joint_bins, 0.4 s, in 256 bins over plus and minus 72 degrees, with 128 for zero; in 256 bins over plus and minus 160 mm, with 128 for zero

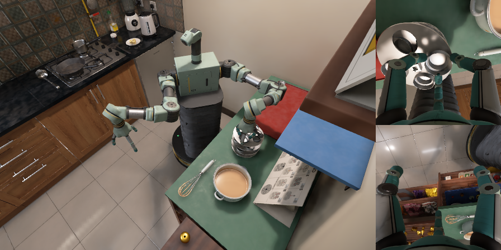R joints 98 -4 74 94 31 134 -52, 427 -485 188, 0 0 -100, 0 100 0, 142, tips 0 -82 147, 71 41 147, -71 41 147. L joints 94 32 -77 92 -135 133 -25, 527 168 159, 0 -1 -100, 81 -59 1, 53, tips 0 35 146, 30 -17 146, -29 -17 146. Torso joints 245. Base. Camera 1110 -201 1069, -63 6 -77, 17 98 -6

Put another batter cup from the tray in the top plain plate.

128 128 128 128 128 128 128 255 128 128 128 128 128 128 128 128 128 128 128 128 128 128 128 128 68 128 128 128 128 128 128 128 128 128 128 128 128 128
